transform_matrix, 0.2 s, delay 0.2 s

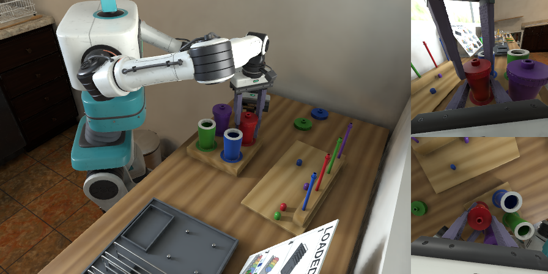R 478 -149 980, 0 0 -100, -98 -19 0, 68. L 475 -155 924, -36 -88 -32, -92 38 0, 55. Base. Camera 194 -978 1578, 13 77 -62, 99 -16 1
right matrix: 0.192 -0.981 0.004 0.478 -0.981 -0.192 0.004 -0.149 -0.003 -0.005 -1.000 0.980; gripper: 0.068
left matrix: -0.119 -0.925 -0.362 0.475 -0.292 0.381 -0.877 -0.155 0.949 0.002 -0.315 0.924; gripper: 0.055
base: 0.000 0.000 0.000

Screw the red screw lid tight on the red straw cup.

right matrix: -0.180 -0.984 -0.003 0.478 -0.984 0.180 -0.001 -0.149 0.001 0.002 -1.000 0.980; gripper: 0.083
left matrix: -0.117 -0.925 -0.360 0.475 -0.289 0.379 -0.879 -0.154 0.950 0.001 -0.312 0.924; gripper: 0.045
